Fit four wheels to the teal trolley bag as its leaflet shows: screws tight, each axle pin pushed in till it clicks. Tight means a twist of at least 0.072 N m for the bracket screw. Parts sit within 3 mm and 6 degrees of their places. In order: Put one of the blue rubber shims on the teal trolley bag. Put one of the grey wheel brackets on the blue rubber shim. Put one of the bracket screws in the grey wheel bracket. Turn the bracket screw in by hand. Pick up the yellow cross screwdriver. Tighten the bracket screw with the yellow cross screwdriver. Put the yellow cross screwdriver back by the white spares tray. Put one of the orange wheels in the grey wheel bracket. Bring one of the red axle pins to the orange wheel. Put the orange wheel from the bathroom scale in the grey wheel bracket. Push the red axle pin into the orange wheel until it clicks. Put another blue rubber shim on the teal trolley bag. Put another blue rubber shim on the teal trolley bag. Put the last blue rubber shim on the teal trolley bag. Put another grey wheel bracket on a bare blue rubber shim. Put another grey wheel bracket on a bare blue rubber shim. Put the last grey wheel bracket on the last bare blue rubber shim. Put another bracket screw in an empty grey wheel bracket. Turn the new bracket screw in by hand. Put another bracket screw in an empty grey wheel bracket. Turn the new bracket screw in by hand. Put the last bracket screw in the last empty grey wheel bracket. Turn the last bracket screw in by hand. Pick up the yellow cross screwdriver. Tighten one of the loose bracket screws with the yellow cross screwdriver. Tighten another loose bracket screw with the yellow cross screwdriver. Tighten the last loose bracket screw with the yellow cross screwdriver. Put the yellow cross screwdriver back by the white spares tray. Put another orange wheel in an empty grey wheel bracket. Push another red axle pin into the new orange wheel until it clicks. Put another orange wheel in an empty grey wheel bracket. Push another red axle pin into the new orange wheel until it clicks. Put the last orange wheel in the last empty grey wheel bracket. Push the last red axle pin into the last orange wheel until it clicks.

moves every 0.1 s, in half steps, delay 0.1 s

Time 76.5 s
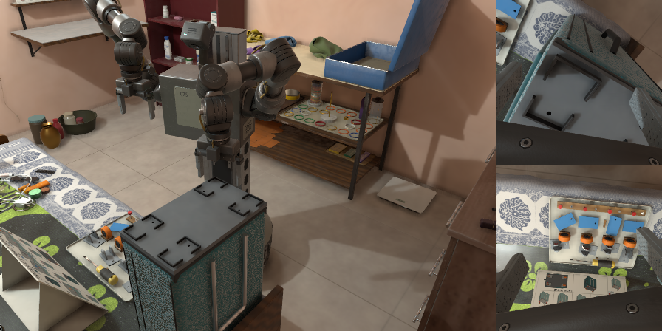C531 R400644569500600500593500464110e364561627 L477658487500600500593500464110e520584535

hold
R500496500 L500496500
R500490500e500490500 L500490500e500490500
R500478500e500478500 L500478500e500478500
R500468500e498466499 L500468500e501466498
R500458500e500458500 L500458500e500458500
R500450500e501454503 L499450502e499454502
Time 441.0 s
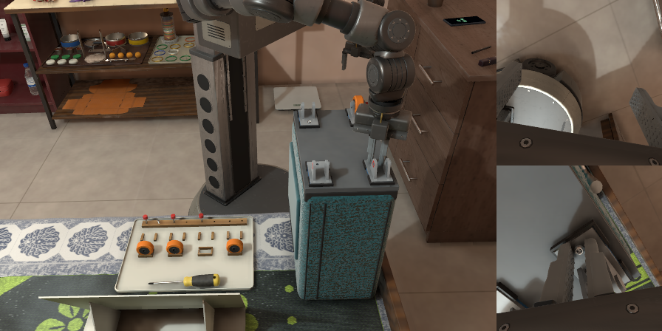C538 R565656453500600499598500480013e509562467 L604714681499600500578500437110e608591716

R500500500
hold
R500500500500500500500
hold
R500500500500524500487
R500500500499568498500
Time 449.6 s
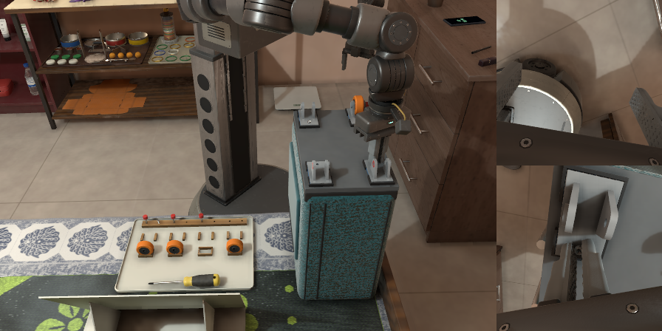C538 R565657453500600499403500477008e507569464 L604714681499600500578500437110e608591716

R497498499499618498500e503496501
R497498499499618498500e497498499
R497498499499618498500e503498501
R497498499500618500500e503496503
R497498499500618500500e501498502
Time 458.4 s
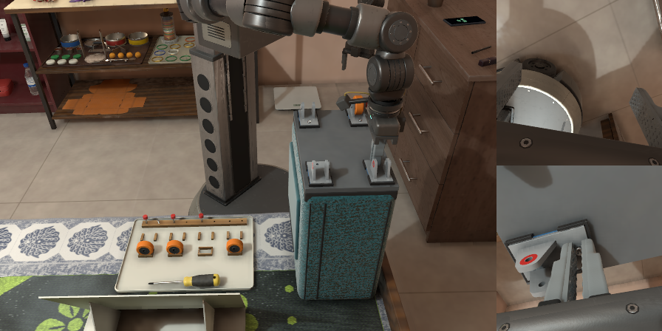C538 R565656453500600498505502600009e507570464 L604714681499600500578500437110e608591716

hold
R500500500
R501480502e503476507
R501444502e500446515
R499418503504496500500e496438517
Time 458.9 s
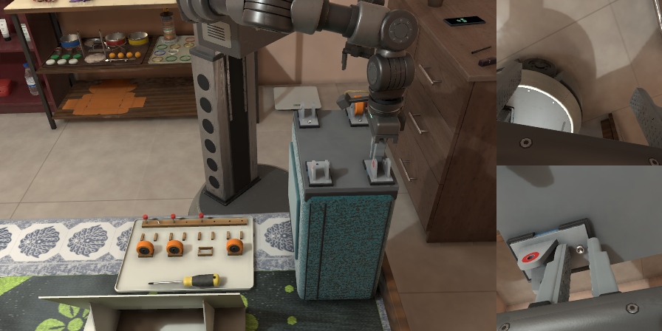C538 R565652453500600498505502600019e507565465 L604714681499600500578500437110e608591716

R499416507513486499500e492444516
R492420512521476498500e490444517
R481418516524470496500e480442515
R464420528524468495500
R441436541524468495500
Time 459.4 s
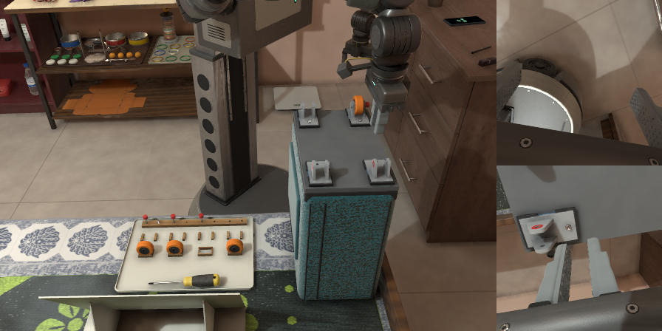C538 R560629458501599516482484597019e502551468 L604714681499600500578500437110e608591716

R423466551525466492500
R411498551524466490500
R408524550521466489500
R406538549521466489500e401528463
R409548548519466488500e405538468
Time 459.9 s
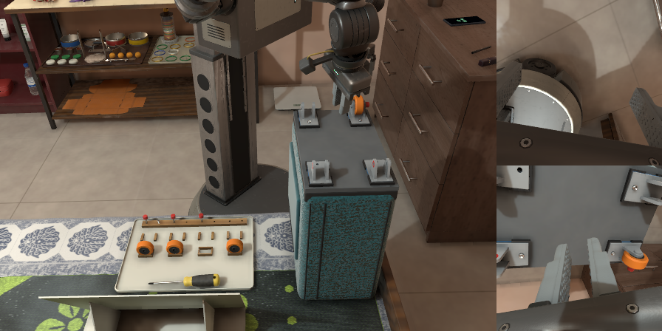C538 R541631469503594533455471585019e477552459 L604714681499600500578500437110e608591716

R409556546518466486500e407552469
R408562544516464485500
R408566540515464483500
R408570540512464482500
R412570538510466481500
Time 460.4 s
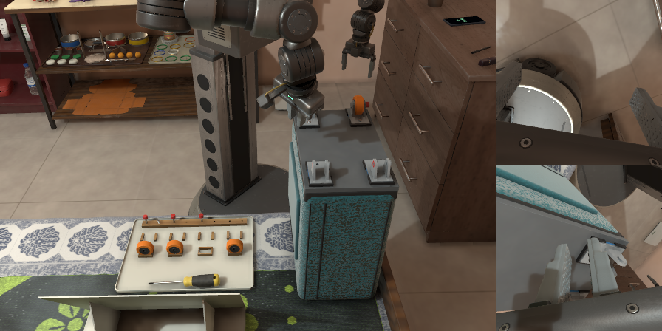C538 R518646480503589546428470562019e455566453 L604714681499600500578500437110e608591716

R411572536508466482500
R413574535507466480500
R414576533505466481500e424564505
R413576531502466480500
R413576529499466481500
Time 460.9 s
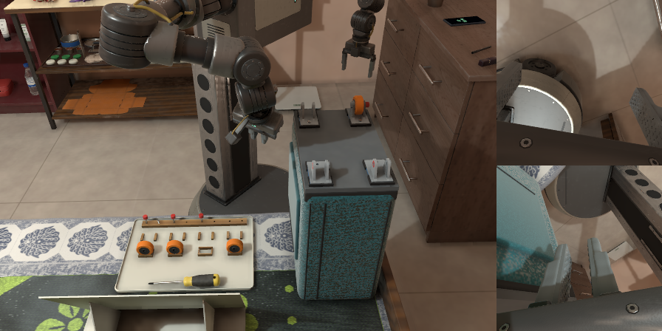C538 R493667490503586551407484534019e435581454 L604714681499600500578500437110e608591716

R413578529496466480500e431554522
R414580528494466481500e432556523
R416580528494466481500
R415582526492464481500
R415582526488464481500
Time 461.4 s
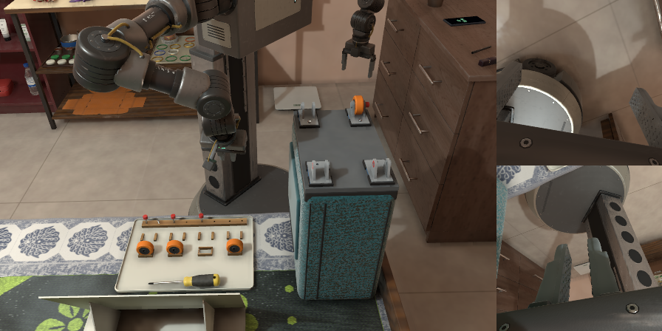C538 R472688497503588548400501504019e419593460 L604714681499600500578500437110e608591716

R417582523486466482500
R416582521485466484500
R418582521483464485500e458522530
R420580520483464485500
R419580518481464486500
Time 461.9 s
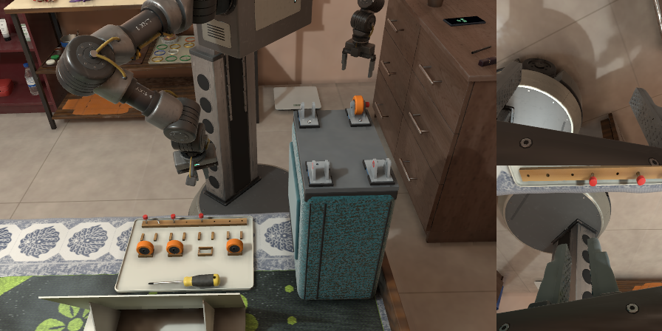C538 R451709503502593537405513472019e409599467 L604714681499600500578500437110e608591716

R424576516479466487500
R424576516477466490500e484520515
R426576515477466492500e490530513
R426574515475466493500
R431572511475468493500
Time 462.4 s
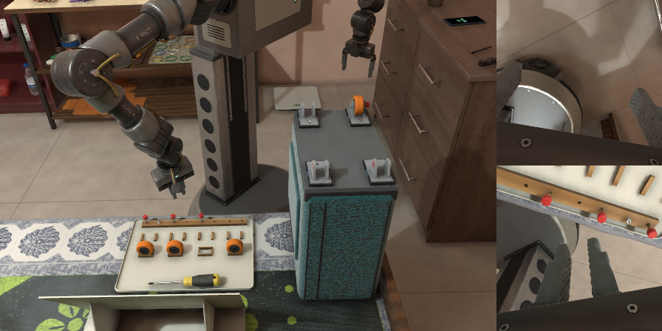C538 R433728507501598519418512443019e406605470 L604714681499600500578500437110e608591716

R433570510474468495500e501552513
R437570510475468497500
R444560510478474498500
R455550507482482499500e499552520
R470536506489490500500e497538519
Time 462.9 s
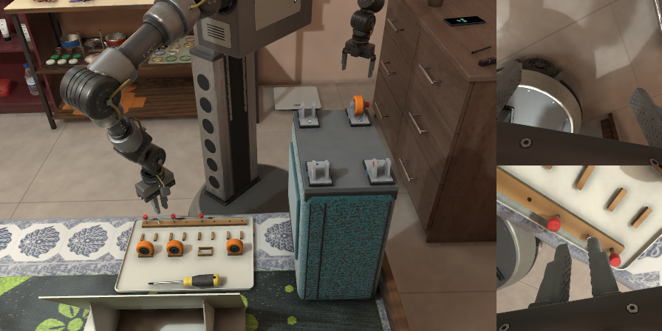C538 R419742509500600502432502426019e407619473 L604714681499600500578500437110e608591716

R486518503
hold
hold
R500500500
R498502501
R497516503
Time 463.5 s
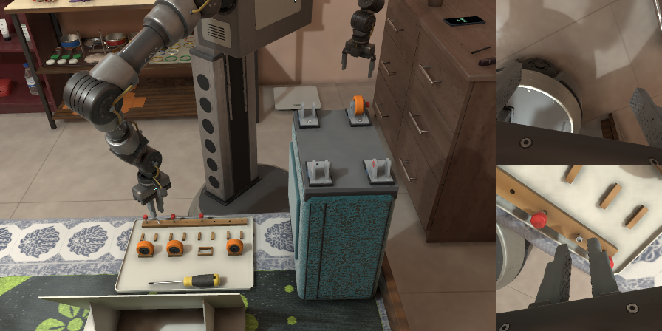C538 R417745509500600500434500425019e407621475 L604714681499600500577500437110e608591716

R496532506
R496540506
R497538503
R500528500
R500518500
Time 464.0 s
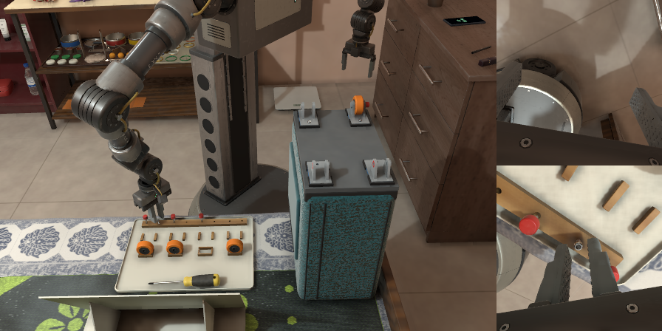C538 R417754510500600500434500425019e409629476 L604714681499600500578500437110e608591716

R500508500
hold
hold
R500500500500500500482
hold
hold
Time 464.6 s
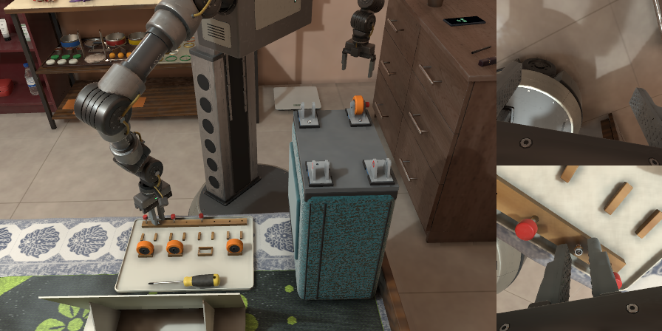C538 R417754510500600500434500425010e410630477 L604714681499600500578500437110e608591716

hold
R500496500
R500476500
R503454497
R520440485
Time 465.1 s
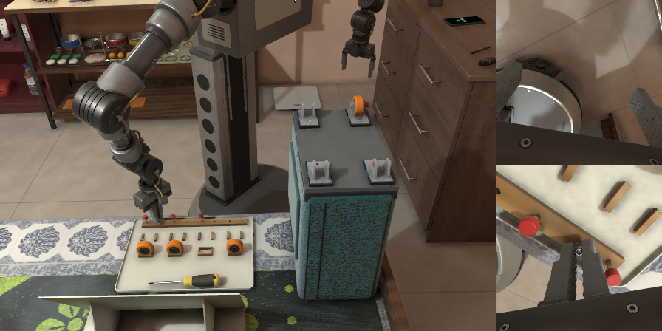C538 R417750510500600500434500425008e408626476 L604714681499600500578500437110e608591716

R544436471
R565436458
R577436449
R584436446500496500500
R584438446500490500500
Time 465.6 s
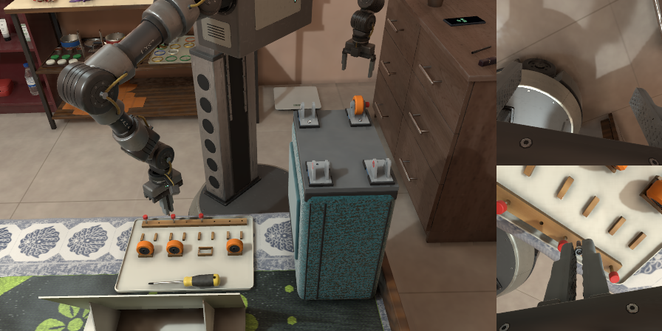C538 R433733500500600500434500425008e406611471 L604714681499600500578500437110e608591716

R585438448500482500500
R585436448501474502500
R583434449501470502500
R584432451501470502500
R583432453500470500500
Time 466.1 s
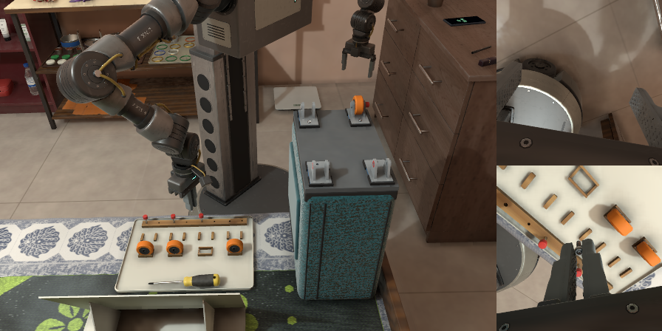C538 R456715485500600500454500411008e410605467 L604714681499600500578500437110e608591716

R583430453498470501500
R583428455499470503500e551496466
R582428458501470502500e557492466
R580426457501470502500
R578424459501470502500
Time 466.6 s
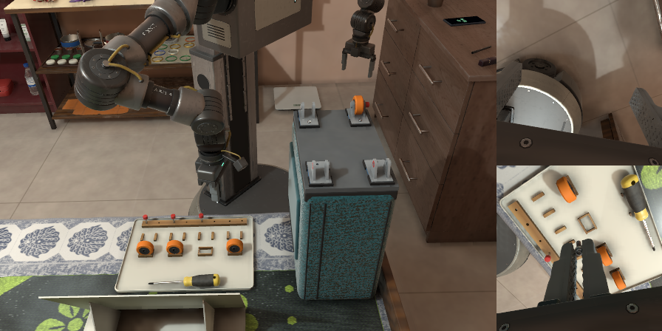C538 R474698475500600499476499403008e421603460 L604714681499600500577500437110e608591716

R579420461498470501500e567474468
R578420464500470500500e570458469
R578418464501470502500e572446471
R575418467501470502500e572434475
R575414467500470500500e570420482 Le499502503
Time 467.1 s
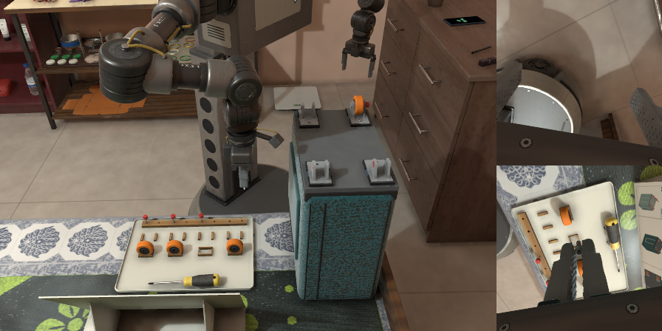C538 R493678466500600499502499400008e438592453 L604714681499600500578500437110e608591716

R573414468500470500500e572412490
R571414469500470500500e566408497
R572410471500470500500e567398505
R573410472500470500500e568396513
R572412475498470501500e566408519
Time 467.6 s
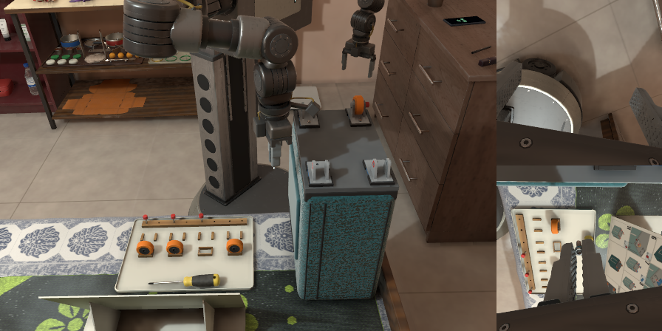C538 R514653457500600499531499405008e455568453 L604714681499600500577500437110e608591716

R573412477498470501500e565422521
R573420479500470500500e566428525
R570462482500472500500e568454520
R563510485500476500500
R542548492500484500500
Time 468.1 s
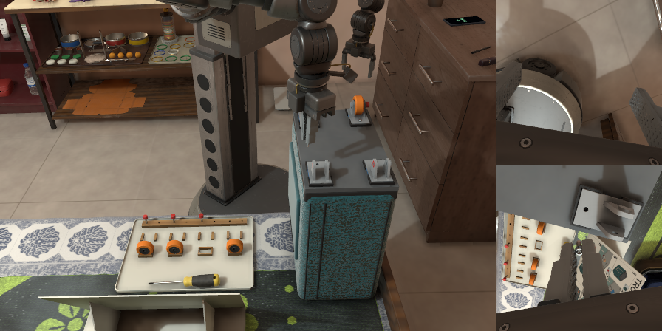C538 R531643453499600499553499415008e472554457 L604714681499600500578500437110e608591716

R517556495
R502540499
Re497520493
hold
hold
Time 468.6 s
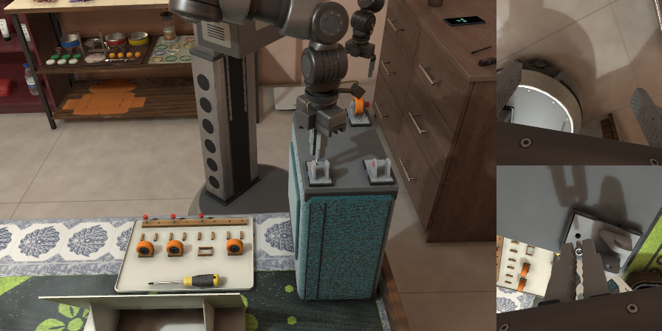C538 R532650453500600498554499416008e474560456 L604714681499600500577500437110e608591716

hold
R501508502
R503514503
R503516503501500497500
R503516501
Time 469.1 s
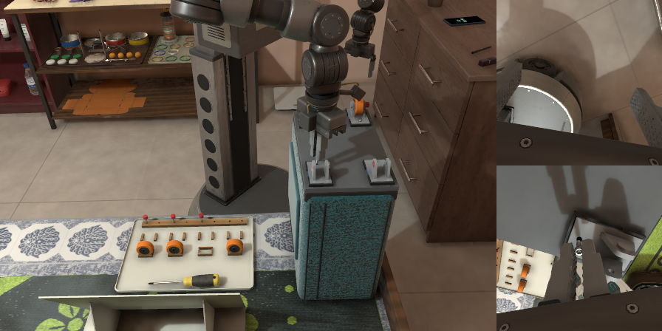C538 R532652453500600499554499416008e475561455 L604714681499600500578500437110e608591716

R500518500
R499518498
R499512498
hold
hold
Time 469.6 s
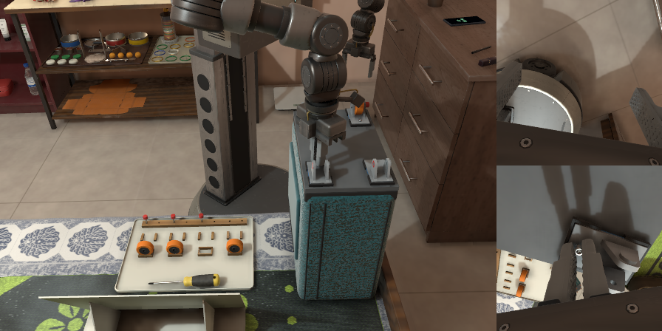C538 R533656453501600499554499416008e475563455 L604714681499600500578500437110e608591716

hold
R500502500
R500504500
R500504500
R500502500498506501500
R502500499500544500500
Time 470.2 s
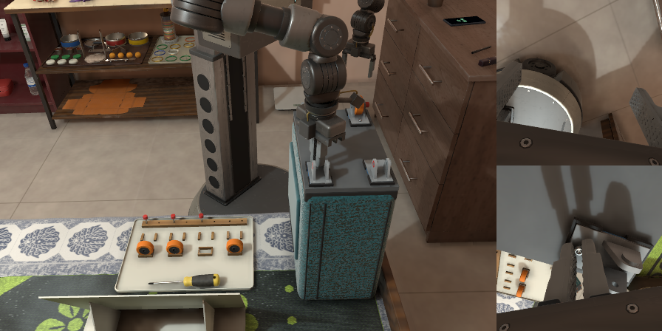C538 R532656453500600499550499414008e475564455 L604714681499600500577500437110e608591716

R502500499500584500500
R502500499499608498500e497508497
R502500499499614498500
R501500497501614497500
R501500497501616497500
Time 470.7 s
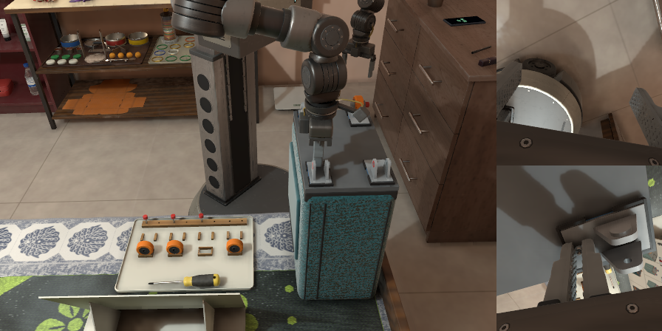C538 R532656453500600499460500408008e475567454 L604714681499600500577500437110e608591716

R501500497499614498500e501494502
R501500497499614498500
R501500497500614500500e503498501
R501500497500616500500
R501500497499614498500e501494502
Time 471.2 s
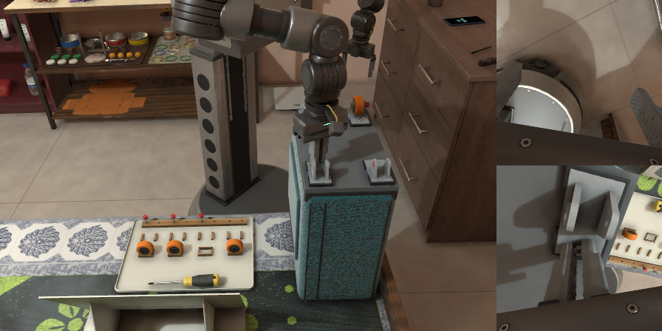C538 R532656453500600499401500483008e475567454 L604714681499600500578500437110e608591716

R500500496499614498500
R500500496499614498500e500498500
R500500496500614500500
R500500496500616500500e505494502
R498500496499614498500
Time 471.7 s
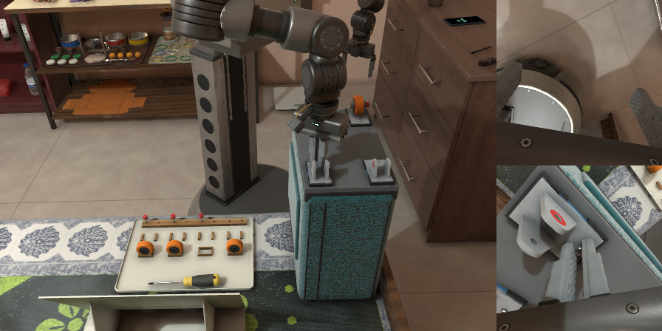C538 R532656453500600500425500566008e475567453 L604714681499600500578500437110e608591716

R498500496499616498500e498498501
R498500496500614500500
R498500496500614500500e503490503
R498500496500614500500
R499500498499614498500
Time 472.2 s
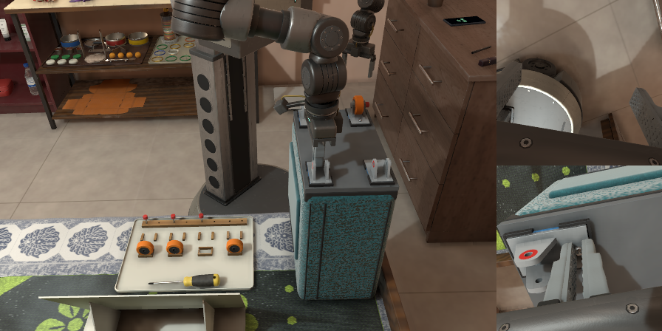C538 R532656453500600499516501599008e475567454 L604714681499600500578500437110e608591716

R499500498500612500500e499508498
R499500498500614500500
R499500498500608500500e503490503
R499500498499570498500
R499500498499530498500
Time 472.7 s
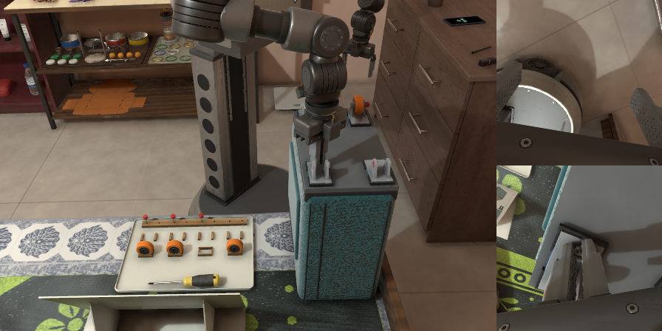C538 R532656453501600499587500549008e475567454 L604714681499600500578500437110e608591716

R499500498500506500500
hold
hold
R499500498498452501510
R499500498498406501505e504484505
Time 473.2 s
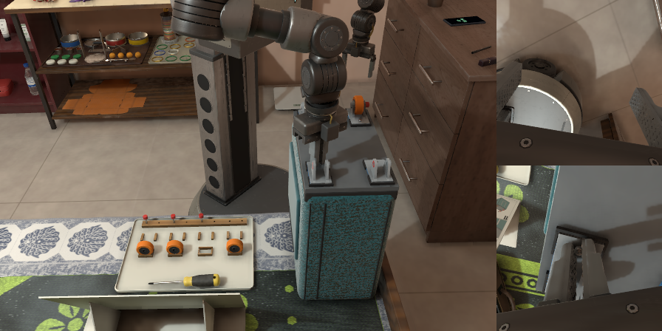C538 R532656453501600499583500556008e475567454 L604714681499600500578500437110e608591716

R499500498498380501500
R499500498501380502500
R500500500501382502500e504484505
R498500501499380503500
R499498503498380501500
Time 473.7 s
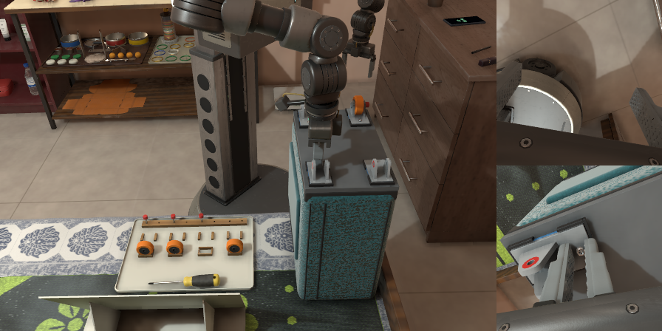C538 R532656453500600499483501598013e476563455 L604714681499600500577500437110e608591716

R501498502498380501500e500500500
R500500500500382500500
R499502498501382502500
R499500498499380503500
R500498500498382501500e500502500
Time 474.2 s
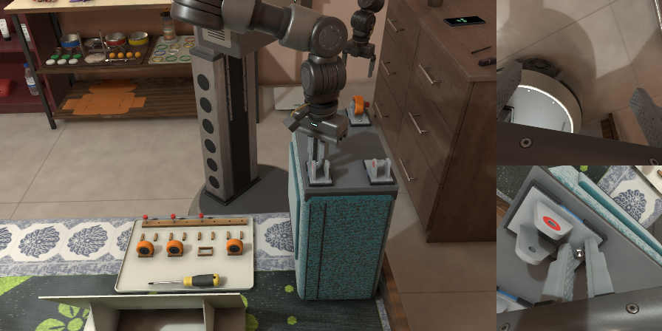C538 R532656453500600499406501535013e476562455 L604714681499600500578500437110e608591716

R501500502500380500500
R500500500501380502500
R500500500498380501500e502504499
R500500500498380501500
R498500501500380500500
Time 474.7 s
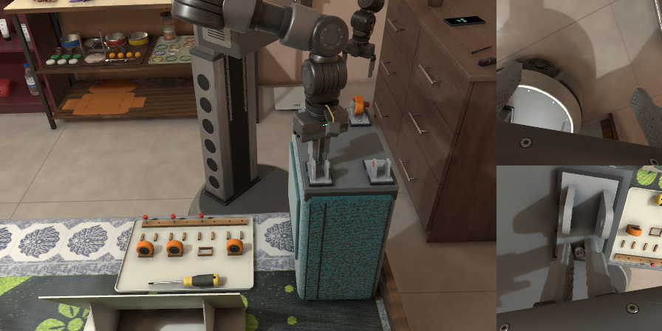C538 R532656453500600499416500445013e476563455 L604714681499600500578500437110e608591716

R500498500501382502500e500500500
R500500500501382502500
R500502500498380501500
R500500500498382501500e500500500
R500498500500380500500
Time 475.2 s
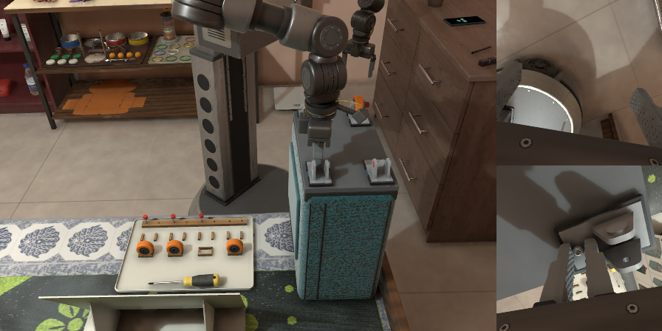C538 R532656453500600499515498401013e476562455 L604714681499600500578500437110e608591716

R500500500501380502500
R499500498501380502500e503498501
R500500500499380503500e498510496
R500500500500380500500
R500500500500380500500
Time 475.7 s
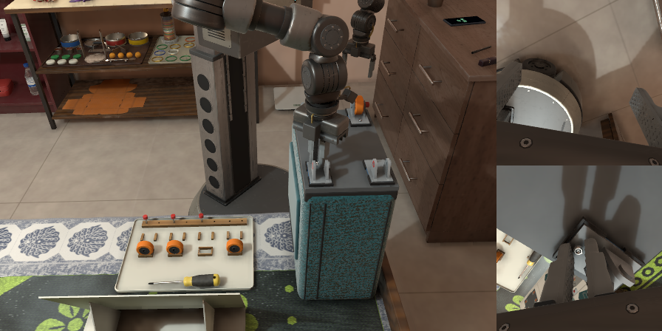C538 R532656453500600499589499454013e476563455 L604714681499600500578500437110e608591716

R500500500500388500500
R500500500498426501500
hold
hold
hold
